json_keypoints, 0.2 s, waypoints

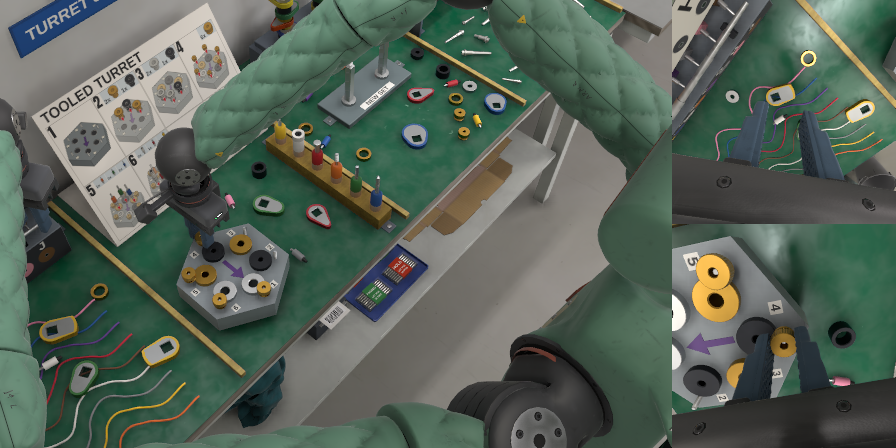R 689 291 83, 0 0 -100, 99 16 0, 21. L 784 513 231, 0 0 -100, -82 -57 0, 29. Base. Camera -23 643 1198, 42 -40 -82, -67 -74 2
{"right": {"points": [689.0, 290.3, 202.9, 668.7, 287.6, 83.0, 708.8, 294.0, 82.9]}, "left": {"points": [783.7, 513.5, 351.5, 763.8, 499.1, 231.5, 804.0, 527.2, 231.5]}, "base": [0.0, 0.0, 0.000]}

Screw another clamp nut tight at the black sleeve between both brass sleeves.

{"right": {"points": [689.0, 291.1, 202.1, 679.4, 289.4, 82.1, 699.2, 292.3, 82.1]}, "left": {"points": [784.5, 513.0, 351.3, 764.5, 498.6, 231.3, 804.8, 526.7, 231.3]}}
